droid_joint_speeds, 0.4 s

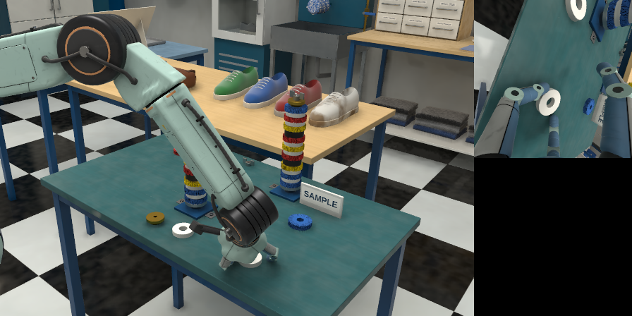R joints 58 65 74 55 63 -97, 396 -404 23, 47 46 -75, 87 -11 48, 93, tips 0 -15 147, 71 41 147, -57 35 147. Torso joints 279. Base. Camera -248 -930 612, 70 58 -41, 65 -76 2

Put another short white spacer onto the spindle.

[0.00, 0.02, -0.02, 0.01, 0.02, -0.01, 0.37, 0.000, 0.000, 0.000, 0.000, 0.000, 0.000, 0.019, -0.020, -0.001, 0.000, 0.000, 0.000, 0.000]
